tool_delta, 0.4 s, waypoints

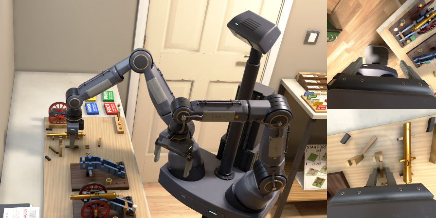R -231 1172 1618, 0 100 1, -13 0 99, 24. L 163 957 1254, 0 100 0, -84 0 55, 110. Base. Camera 1208, 7 50 86, 99 -14 0

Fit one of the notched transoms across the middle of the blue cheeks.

R500500514501500500476 L501500500500500500500 B500500500
